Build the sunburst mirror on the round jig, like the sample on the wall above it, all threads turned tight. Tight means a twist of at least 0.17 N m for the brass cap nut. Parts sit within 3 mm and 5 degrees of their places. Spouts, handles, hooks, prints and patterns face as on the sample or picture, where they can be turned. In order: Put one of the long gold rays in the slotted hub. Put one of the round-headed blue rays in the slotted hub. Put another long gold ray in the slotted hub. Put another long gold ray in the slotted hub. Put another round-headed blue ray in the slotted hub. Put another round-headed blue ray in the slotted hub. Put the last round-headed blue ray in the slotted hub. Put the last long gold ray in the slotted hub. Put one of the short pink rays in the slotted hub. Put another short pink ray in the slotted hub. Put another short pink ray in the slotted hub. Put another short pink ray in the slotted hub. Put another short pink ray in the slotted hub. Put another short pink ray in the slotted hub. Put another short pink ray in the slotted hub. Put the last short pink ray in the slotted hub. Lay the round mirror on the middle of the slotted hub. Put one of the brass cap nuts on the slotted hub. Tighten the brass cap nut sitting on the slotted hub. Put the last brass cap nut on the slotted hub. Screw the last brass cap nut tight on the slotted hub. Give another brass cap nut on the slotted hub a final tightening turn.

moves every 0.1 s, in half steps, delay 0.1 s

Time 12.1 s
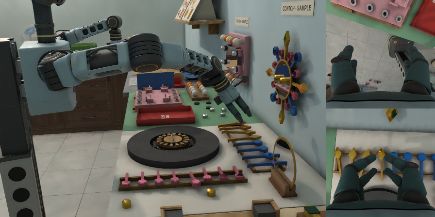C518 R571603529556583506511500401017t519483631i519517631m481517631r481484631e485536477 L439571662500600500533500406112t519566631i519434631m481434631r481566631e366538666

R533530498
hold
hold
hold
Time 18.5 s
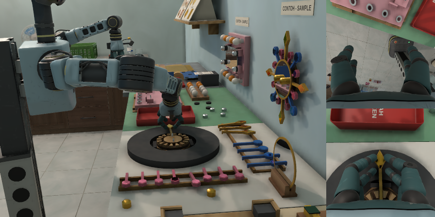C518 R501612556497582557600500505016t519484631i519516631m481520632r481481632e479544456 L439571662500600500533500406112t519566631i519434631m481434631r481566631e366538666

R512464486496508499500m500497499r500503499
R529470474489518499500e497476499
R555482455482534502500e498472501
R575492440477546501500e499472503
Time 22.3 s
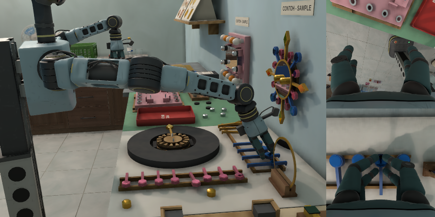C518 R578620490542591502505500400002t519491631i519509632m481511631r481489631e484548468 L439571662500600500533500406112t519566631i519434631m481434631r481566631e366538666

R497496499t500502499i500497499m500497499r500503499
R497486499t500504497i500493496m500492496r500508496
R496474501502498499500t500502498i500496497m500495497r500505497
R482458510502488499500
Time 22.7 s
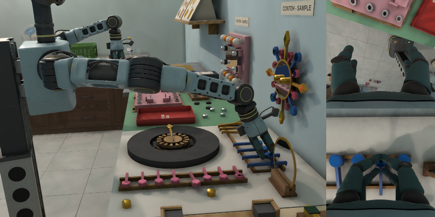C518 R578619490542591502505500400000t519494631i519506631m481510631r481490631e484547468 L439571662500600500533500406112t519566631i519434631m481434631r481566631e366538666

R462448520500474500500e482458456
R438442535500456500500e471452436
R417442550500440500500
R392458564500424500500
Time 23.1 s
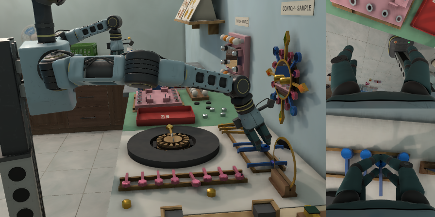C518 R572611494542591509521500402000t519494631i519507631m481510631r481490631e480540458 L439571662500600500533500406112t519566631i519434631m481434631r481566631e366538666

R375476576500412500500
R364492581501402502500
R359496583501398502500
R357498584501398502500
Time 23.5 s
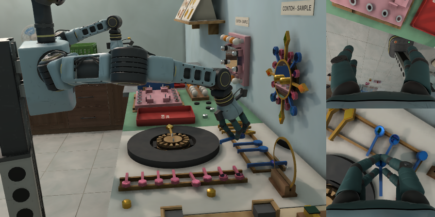C518 R552607507533591527565499424000t519494631i519507631m481510631r481490631e473539447 L439571662500600500533500406112t519566631i519434631m481434631r481566631e366538666

R356498582501398502500e482504476
R354500582501398502500e493504490
R354500580501396504500e500500500
R353500579501396504500
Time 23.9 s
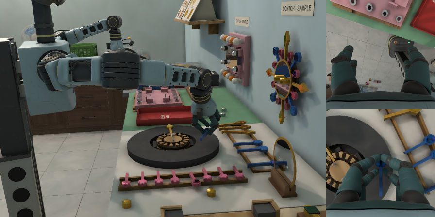C518 R529607521513591540596498471000t519494631i519507631m481510631r481490631e471540444 L439571662500600500533500406112t519566631i519434631m481434631r481566631e366538666

R354500576501396504500
R354506576501398502500
R357514573501400502500
R368520565501406502500
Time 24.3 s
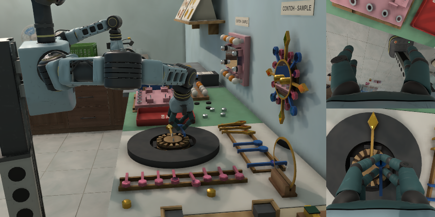C518 R505607534489591540596499528000t519494631i519507631m481510631r481490631e474540448 L439571662500600500533500406112t519566631i519434631m481434631r481566631e366538666

R382524557501416502500e535502558
R405524545501434502500
R429520533501450502500
R458512520501470502500
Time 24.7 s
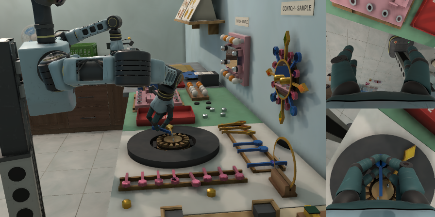C518 R484612543471591530572500570000t519494631i519507631m481510631r481490631e479541456 L439571662500600500533500406112t519566631i519434631m481434631r481566631e366538666

R478506509
R492502501
hold
hold
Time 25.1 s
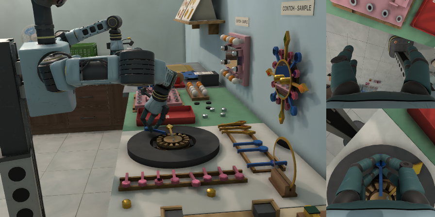C518 R482612545469591528567500574000t519494631i519507631m481510631r481490631e480541458 L439571662500600500533500406112t519566631i519434631m481434631r481566631e366538666

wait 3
Rt500501499
hold
hold
R499506498t500502499
R499514498
R499520498
R499520498
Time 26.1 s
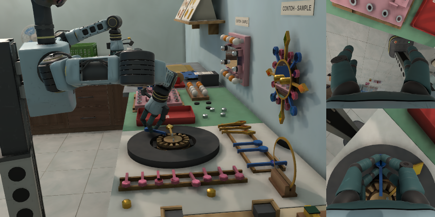C518 R482614545469591528567500574000t519493630i519507630m481510631r481490631e480542458 L439571662500600500533500406112t519566631i519434631m481434631r481566631e366538666

R497516499
R497512499
Rt500499500i500499499m500497499r500503499
Rt500495501i500504500m500501500r500499500
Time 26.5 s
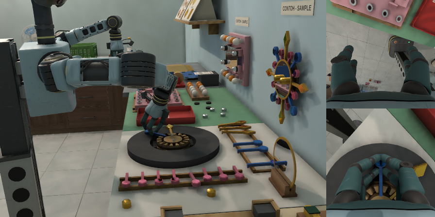C518 R482616545469591528567500574000t519493630i519507630m481510631r481490631e480543459 L439571662500600500533500406112t519566631i519434631m481434631r481566631e366538666

Rt500493500i500507500m500504500r500496500
Rt500494501i500507501r500495501
Rm500505501r500495501
Rr500494501
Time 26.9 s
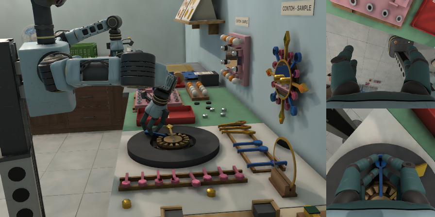C518 R482616545469591528567500574010t519487631i519512631m481512630r481489630e480543459 L439571662500600500533500406112t519566631i519434631m481434631r481566631e366538666

R499498496t500499500m500505501
R499494496i500501500r500493502
R499484498
R497474499t500498500i500503500m500503501r500496501
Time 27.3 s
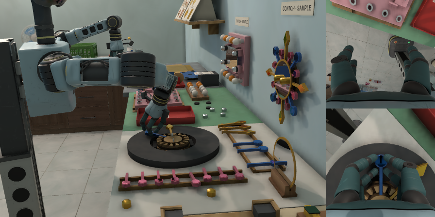C518 R482616545469591528567500574012t519486631i519514631m481516631r481484631e480543458 L439571662500600500533500406112t519566631i519434631m481434631r481566631e366538666

R497464499m500501500r500500499
R500462500500502500500i500502500r500501499
R516466505499512498500
R535474512497526497500
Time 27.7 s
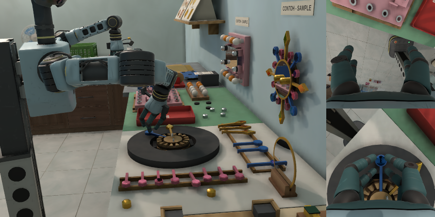C518 R482610545469591528567500574016t519484631i519516631m481517631r481483631e480541458 L439571662500600500533500406112t519566631i519434631m481434631r481566631e366538666

R562484522494544496500e507480521
R586492531492560494500
R613496539492578494500
R634498545494592496500
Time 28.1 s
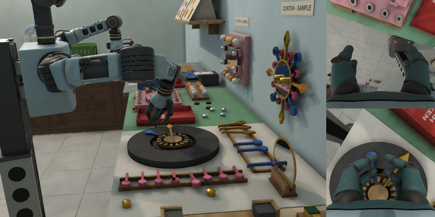C518 R493608549479592532584501555017t519484631i519516631m481517631r481483631e481538462 L439571662500600500533500406112t519566631i519434631m481434631r481566631e366539666

R646498548497600497500
R651498546501604497500e518488568
R653498544508606498500
R652496542513606496500
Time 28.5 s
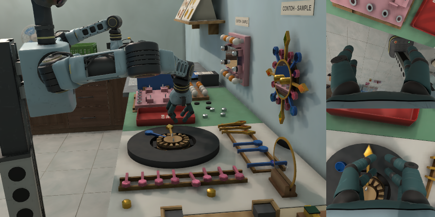C518 R517608557498593536600501502017t519484631i519516631m481517631r481483631e484537473 L439571662500600500533500406112t519566631i519434631m481434631r481566631e366539666

R651496538518606492500
R650496536521606487500
R646502535523606480500
R641508535525604473500
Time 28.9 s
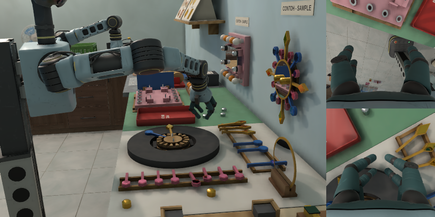C518 R543608564524590537583501445017t519484631i519517631m481517631r481483631e486538486 L439571662500600500533500406112t519566631i519434631m481434631r481566631e366539666

R628514533524596469500
R613516531521584468500e488548607
R588518524516566470500e487562599
R564516517510550474500
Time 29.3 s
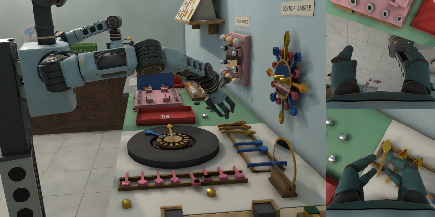C518 R565610569554580527544500410017t519484631i519517631m481517631r481483631e485544503 L439571662500600500533500406112t519566631i519434631m481434631r481566631e366539666

R537512509507532481500
hold
hold
hold
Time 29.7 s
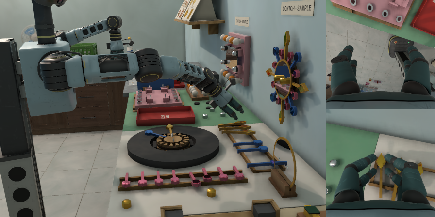C518 R572612571565573519527500404017t519484631i519517631m481517631r481483631e483548509 L439571662500600500533500406112t519566631i519434631m481434631r481566631e366538666

hold
hold
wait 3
R494498496
hold
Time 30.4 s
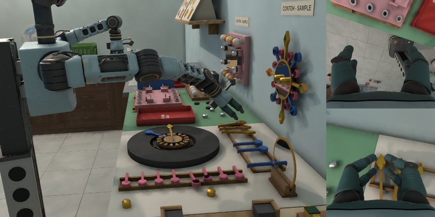C518 R572612571566573518527500404017t519484631i519517631m481517631r481483631e483548509 L439571662500600500533500406112t519566631i519434631m481434631r481566631e366538666

hold
hold
hold
R498510494
R496522495
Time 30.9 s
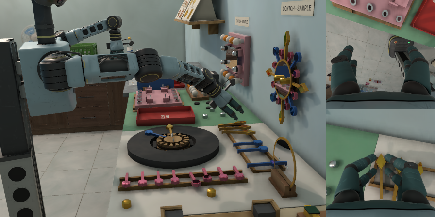C518 R572612571566573518527500404017t519484631i519517631m481517631r481483631e483548509 L439571662500600500533500406112t519566631i519434631m481434631r481566631e366538666

R496532495
R497532497t500506500i500495500m500495500r500505500
R497526497
R497518497i500495500
